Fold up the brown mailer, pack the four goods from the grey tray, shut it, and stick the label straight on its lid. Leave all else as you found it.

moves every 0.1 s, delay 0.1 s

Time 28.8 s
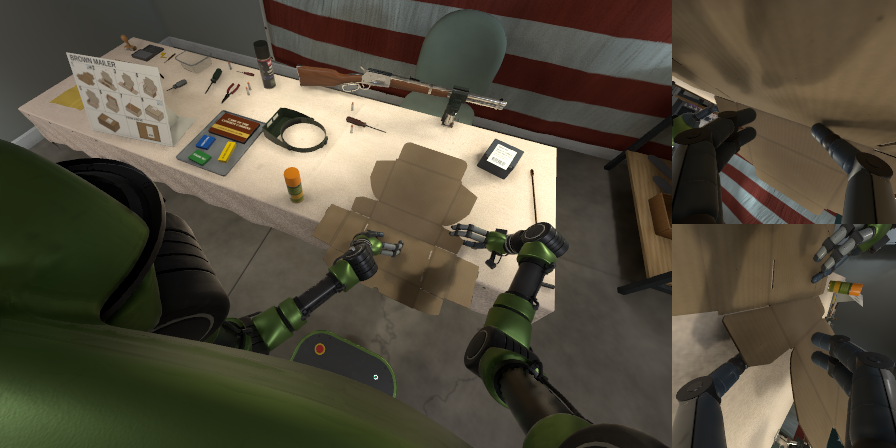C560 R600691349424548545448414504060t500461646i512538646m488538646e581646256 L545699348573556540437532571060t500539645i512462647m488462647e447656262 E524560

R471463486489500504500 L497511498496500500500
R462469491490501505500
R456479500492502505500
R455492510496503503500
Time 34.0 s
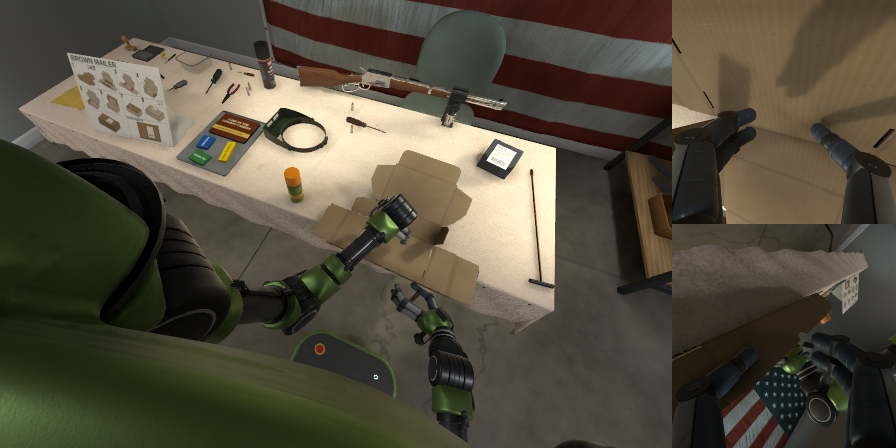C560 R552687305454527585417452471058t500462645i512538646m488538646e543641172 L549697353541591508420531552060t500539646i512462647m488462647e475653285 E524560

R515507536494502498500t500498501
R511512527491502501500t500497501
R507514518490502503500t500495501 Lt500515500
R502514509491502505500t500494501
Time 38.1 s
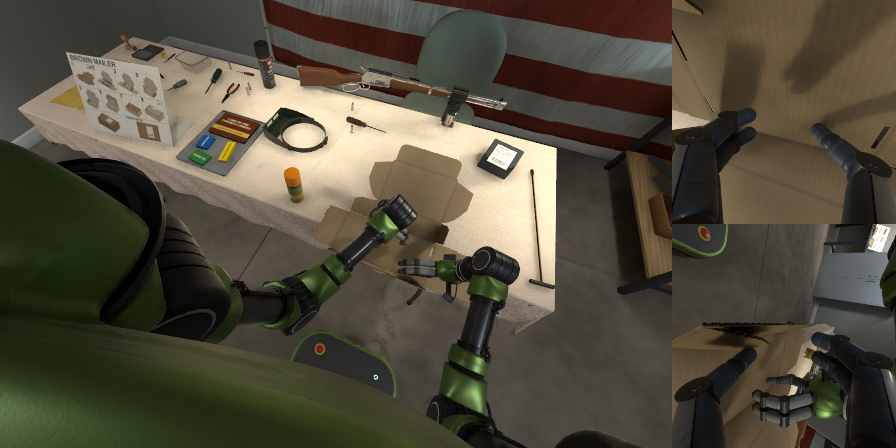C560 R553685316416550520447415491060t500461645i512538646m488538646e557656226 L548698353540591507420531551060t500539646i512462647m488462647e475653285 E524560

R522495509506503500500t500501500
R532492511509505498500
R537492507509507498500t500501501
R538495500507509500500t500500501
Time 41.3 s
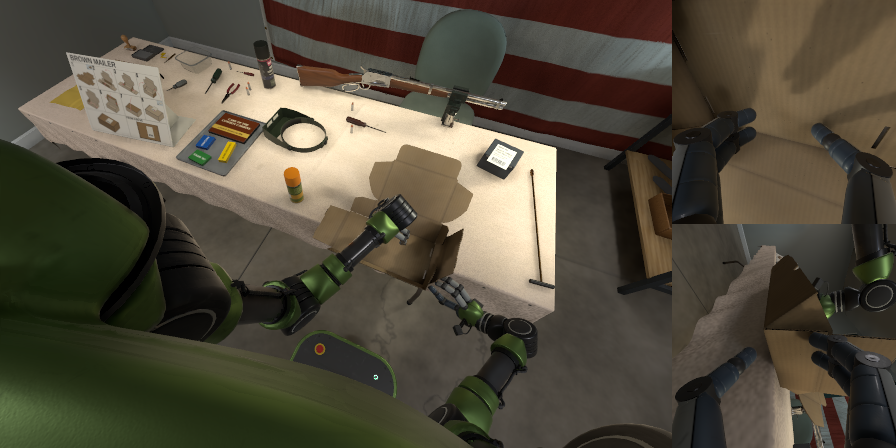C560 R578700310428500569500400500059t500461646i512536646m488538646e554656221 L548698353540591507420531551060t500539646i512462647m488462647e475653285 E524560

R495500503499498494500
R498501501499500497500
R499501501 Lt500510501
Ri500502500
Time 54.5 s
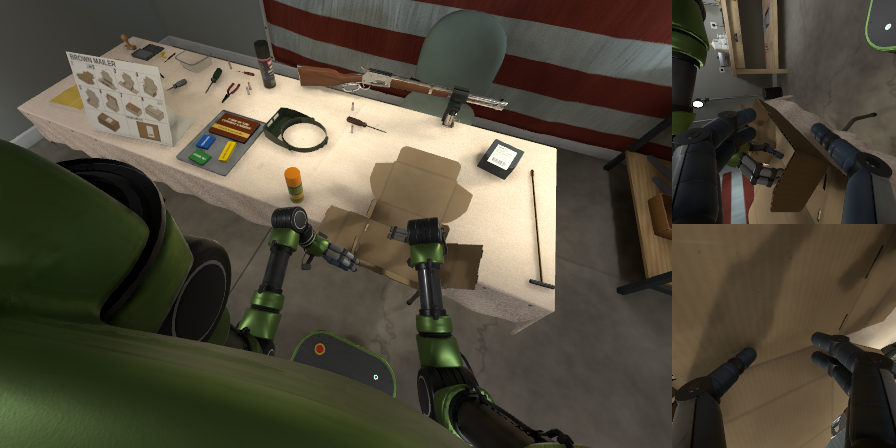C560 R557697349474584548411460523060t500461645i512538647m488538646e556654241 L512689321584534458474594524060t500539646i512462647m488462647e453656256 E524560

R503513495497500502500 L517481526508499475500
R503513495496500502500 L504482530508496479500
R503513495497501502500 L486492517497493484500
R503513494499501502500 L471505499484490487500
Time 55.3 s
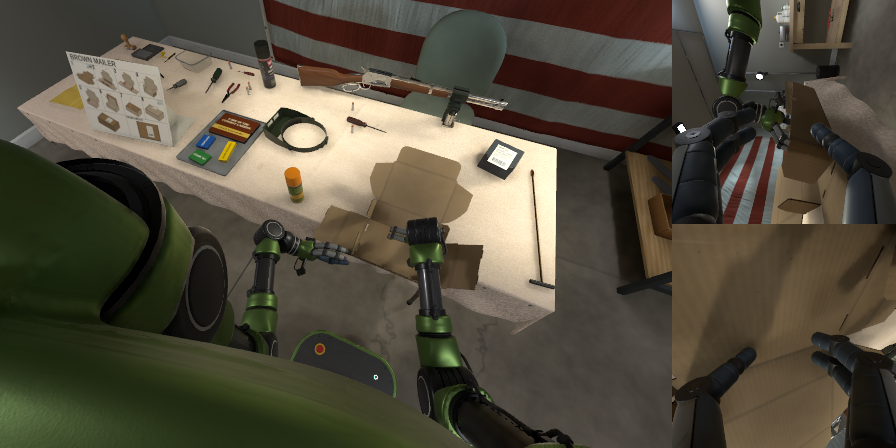C560 R557697349475584548411460523060t500461645i512538647m488538646e556654241 L504689327597489477512599504060t500539646i512462647m488462647e456656257 E524560

L472554516478478498500
L476556520481479501500
L482555522484482504500
L488552523486486507500
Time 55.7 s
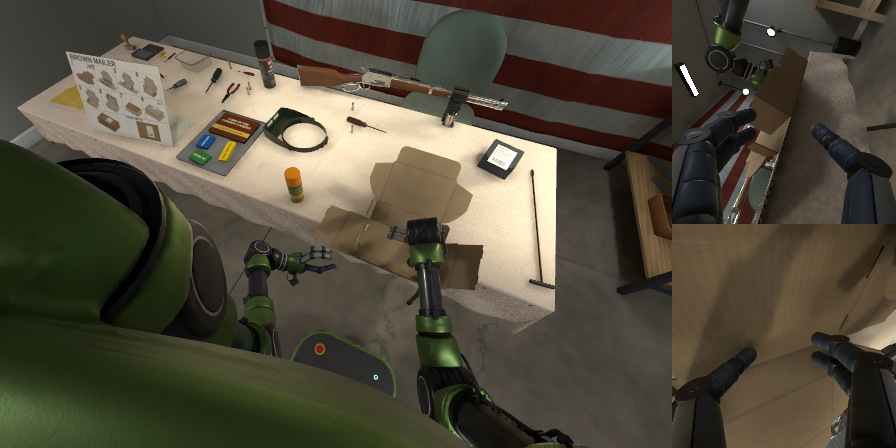C560 R557697349475584548411460523060t500461645i512538647m488538646e556654241 L494707334599484506517597481060t500539646i512462647m488462647e457656261 E524560

L496544523490492509500
L503536523494497510500
L512524522498502509500
L517512520502505508500
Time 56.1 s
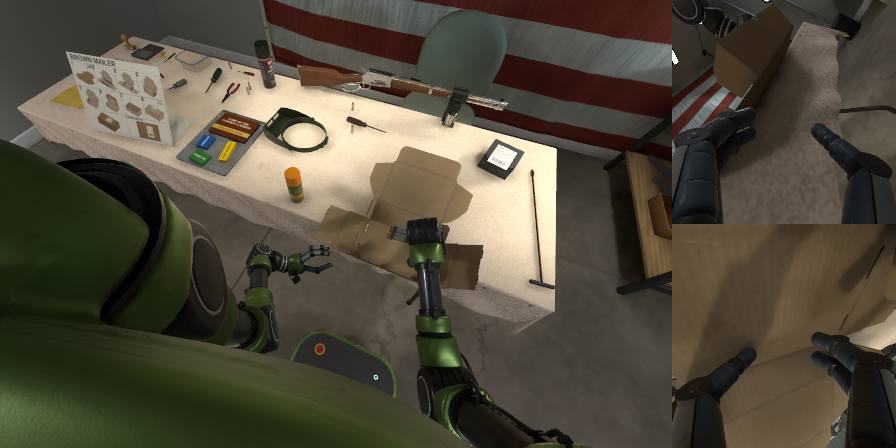C560 R557697349475584548411461523060t500461645i512538647m488538646e556654241 L493722342599494516510595472060t500539646i512462647m488462647e455656270 E524560

L518496514505507504500
L516482508508508500500
L512469502509508496500
L509461498510507493500
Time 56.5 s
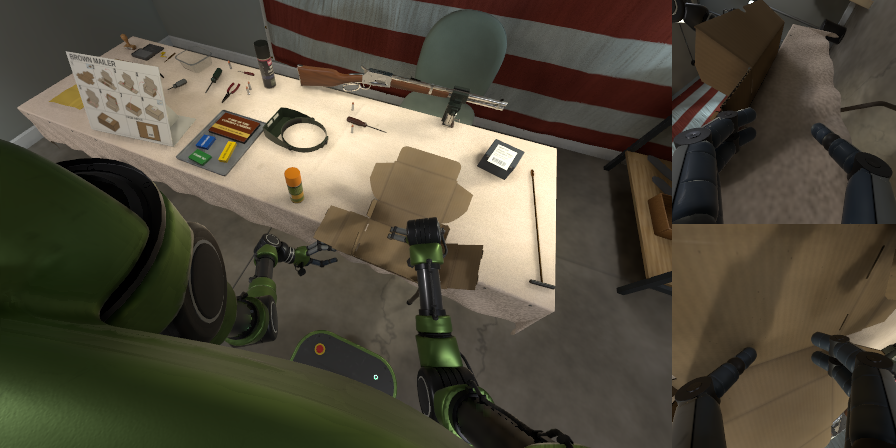C560 R557697349475584548411461523060t500461645i512538647m488538646e556654241 L498721346600497508505597477060t500539646i512462647m488462647e454656276 E524560

L507460497509506493500
Rt500477500 L508464497507505496500
L511469497507506499500
L515472496508508503500i500495501
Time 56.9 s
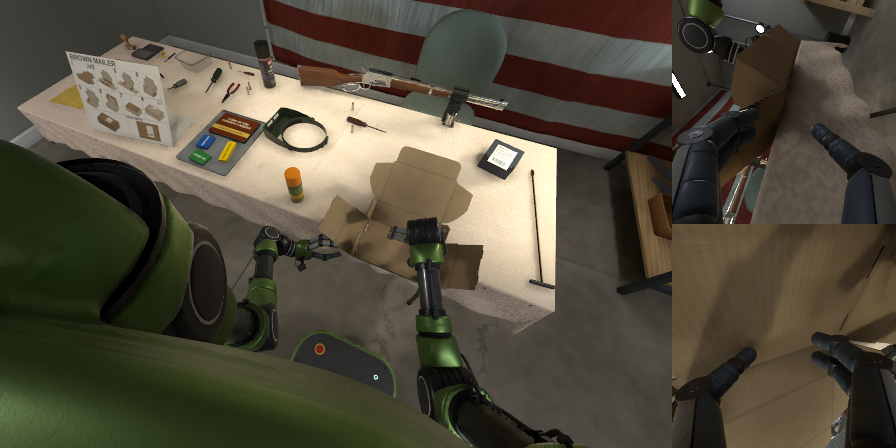C560 R557697349475584548411461523060t500461646i512538647m488538646e556654241 L501708345600490500510599487058t500539646i512466646m488462647e455656272 E524560

L520476494510511506500
Rt500476499 L524480494511513510500i500493501
L525485495513514512500
L522490497514514513500i500493500
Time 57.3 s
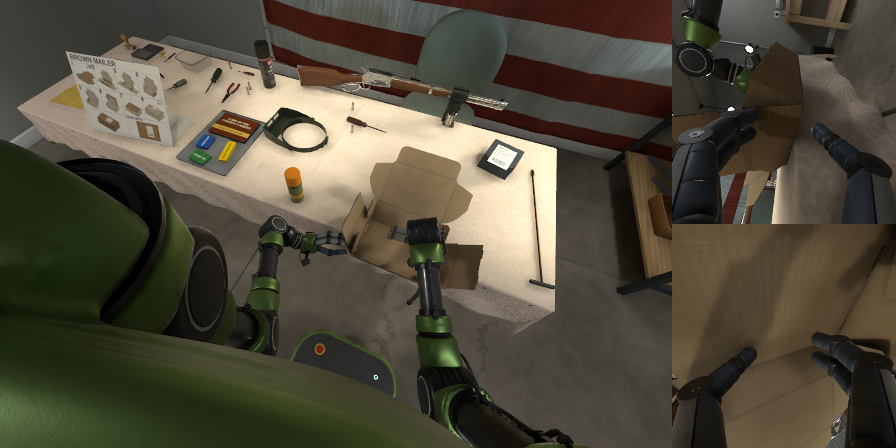C560 R557697349475584548411461523060t500461646i512538647m488538646e556654241 L507700343599499486500600498059t500539646i512464647m488462647e455656269 E524560

L509496499512511513500i500494500
L493501501509506511500
L473505503505499508500
L458508507503493506500
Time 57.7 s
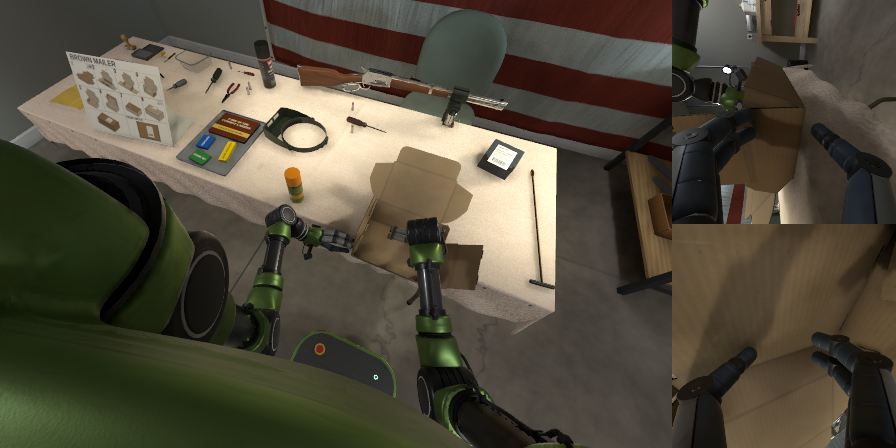C560 R557697349475584548411461523060t500461646i512538647m488538646e556654241 L509699343596516476487598512062t500539646i512459646m488462647e455656270 E524560

Rt500476498 L454507512502491506500i500500501
L458505515503493506500
L468502516504497507500i500503500
R503511495497500503500 L477500514505500507500i500504499
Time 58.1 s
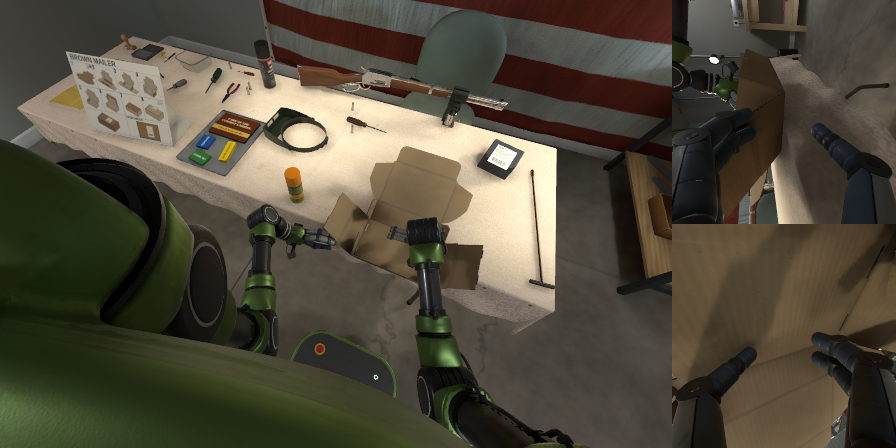C560 R557697349475584548411461523060t500461646i512538647m488538646e556654241 L494701347596523485479597514062t500539646i512458647m488462647e455656269 E524560

R502501495496500503500 L490498509505503507500
R502487495495499503500 L501498503505505505500i500502500
R505473494495500502500 L506498499
R509462495495500501500t500489499 L505499497501501500500
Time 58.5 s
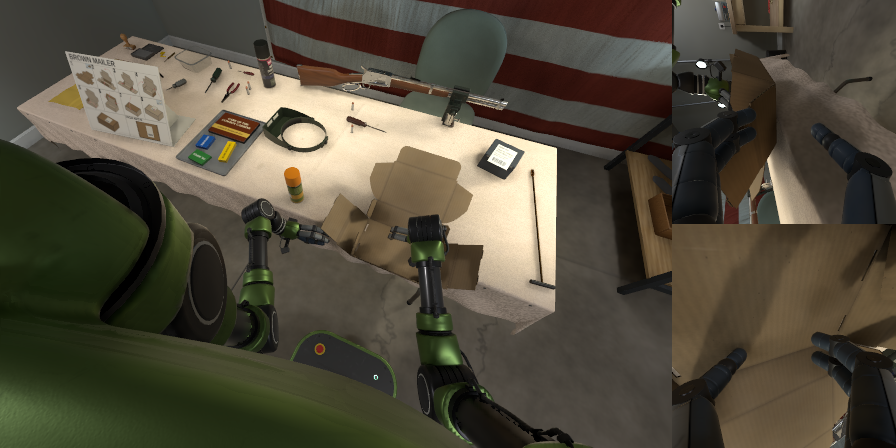C560 R557695347474586544411461524077t500444645i512538647m488538646e556654241 L490701349594531483473594520060t500539646i512462646m488462647e454656271 E524560

R518457492494502500500t500513501
R526459490493504500500t500520501
R534464490492506500500t500519501
R540470491491506501500t500511500
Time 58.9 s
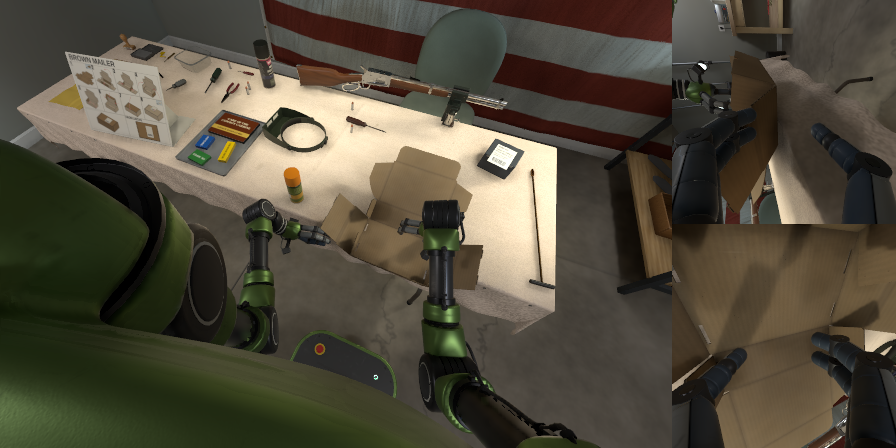C560 R563681345475588539412462529067t500453646i512538647m488538646e557653246 L490701349594530483473594520060t500539646i512462647m488462647e454656270 E524560

R543479495491506502500
R544487499492505504500
R544497504493504505500
R543505508494502506500
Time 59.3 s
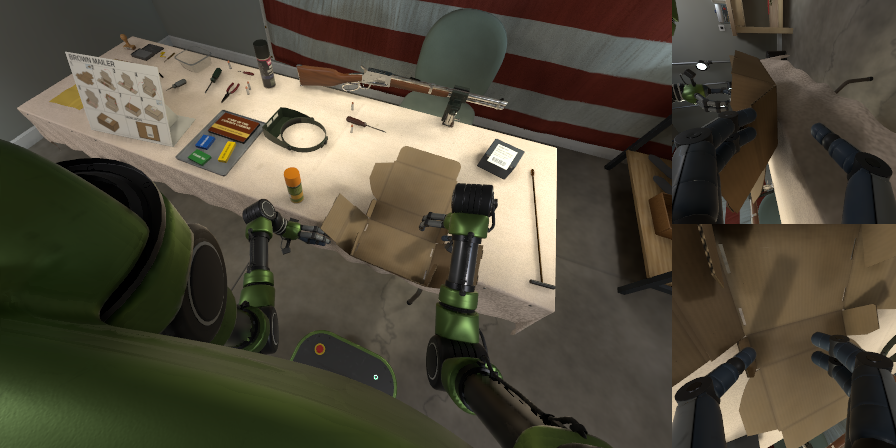C560 R577675343474591532416463539060t500460646i512538647m488538646e561651253 L490701349594530483473594520060t500539646i512462647m488462647e454656270 E524560

R540510511495501507500
R537513511495501507500
R529511509497501506500
R519509506498501505500
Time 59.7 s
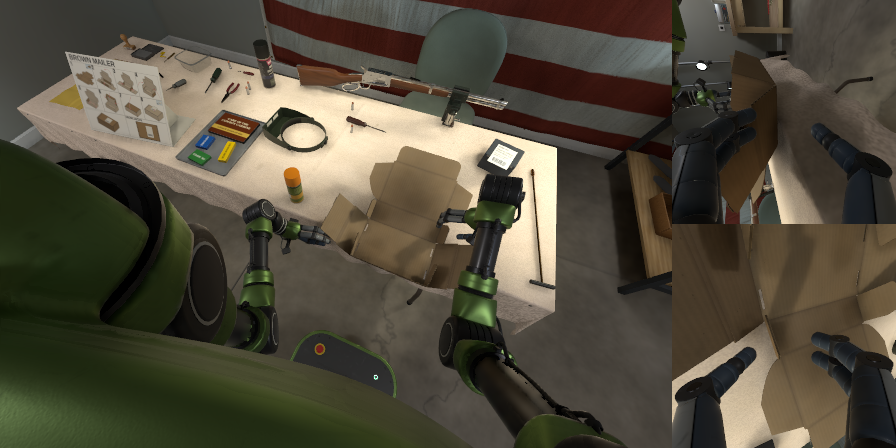C560 R591678347467591526420458542060t500460646i512538647m488538646e568647261 L490701349594530483473594520060t500539646i512462647m488462647e454656270 E524560

R510505502
R504502500500500501500
hold
hold
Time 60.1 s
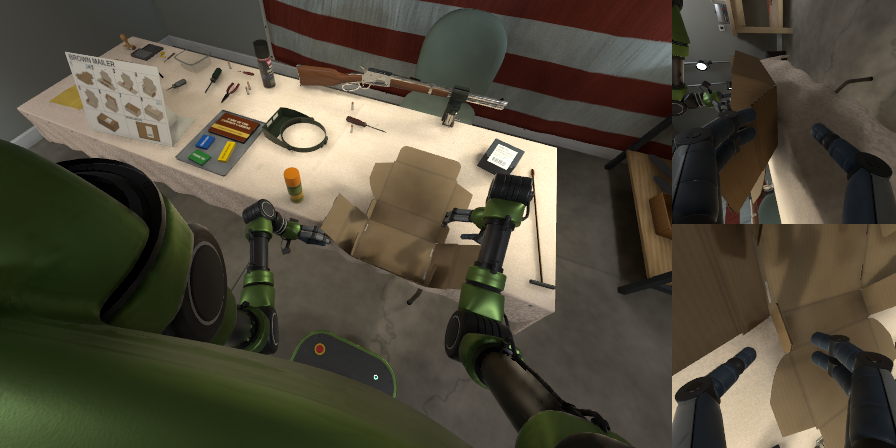C560 R594680348464590525421456543060t500460646i512538647m488538646e571645264 L490701349594530483473594520060t500539646i512462647m488462647e454656270 E524560

hold
hold
L499499499
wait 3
R497507501495497504500t500504500i500496500m500496500 L493502502499499499500t500504500i500496500m500496500
R494515502491493508500t500505500i500495500m500495500 L486505505498497499500t500513500i500487500m500488500
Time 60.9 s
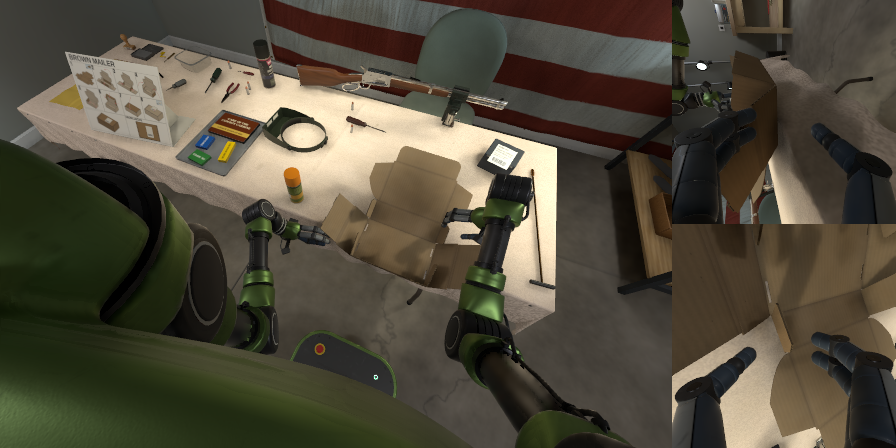C560 R594680348464590525421456543060t500460646i512538647m488538646e571645264 L490701349594530483473594520060t500539646i512462647m488462647e454656270 E524560

R492518503489491510500t500505500i500495500 L482507507498496499500t500521500i500480500m500480500
R491517503489492510500t500505500i500495500m500495500 L483508507t500523500i500477500m500475500
R492513502490493509500t500505500i500495500m500495500 L485507506500498500500t500525500i500475500m500474500
R493510501491494507500t500505500i500495500m500495500 L487507505i500482499
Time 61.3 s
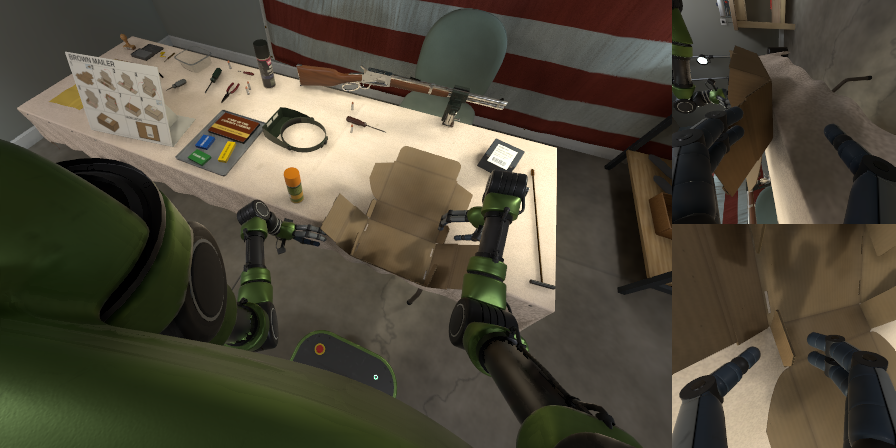C560 R592685349454588512422453542050t500466646i512533647m488533646e574641270 L485703351595529486474595517097t500558646i512444647m488444647e453656272 E524560

R495506500492494505500t500505500i500494500m500495500 L490507503501500501500
R497503500494495503500t500505500i500494500m500495500 L493508503501501502500
R499501500496497502500t500505500i500494500m500495500 L496507502501503503500
R500499500t500505500i500494500m500495500 L498507502501504503500
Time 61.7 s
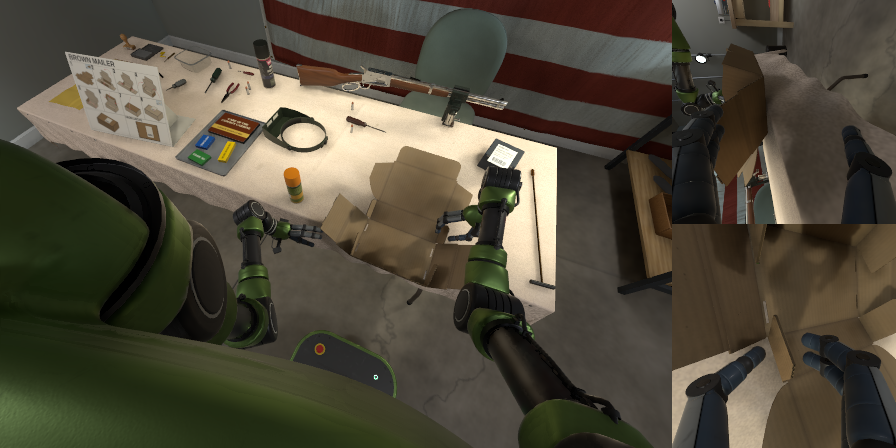C560 R590688349447585499423452541038t500472646i512527647m488527646e576636276 L481706353595530486473595518126t500575646i512426647m488426647e453656275 E524560

R501498500t500505500i500494500m500495500 L499506501502505503500
R501498499501501499500t500505500i500494500m500495500 L499504501502505503500
Rt500505500i500494500m500495500 L499502502501505502500
Rt500505500i500494500m500495500 L499499504500505502500
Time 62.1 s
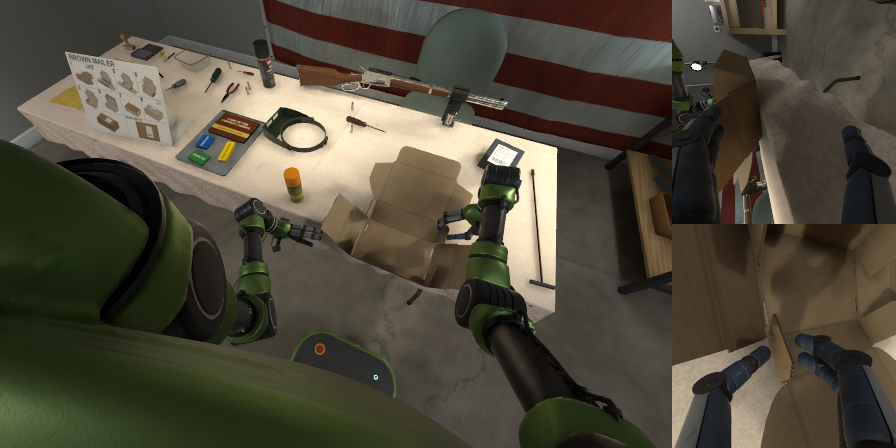C560 R590688350446584497422452541026t500478646i512520647m488522646e576635277 L480708353593533482471593521126t500575646i512426646m488426647e452656277 E524560

Rt500505500i500494500m500495500 L500497508499504502500
Rt500505500i500494500m500495500 L501496510498503503500
Rt500505500i500494500m500495500 L502495513497501503500
Rt500505500i500494500m500495500 L502495515497500503500
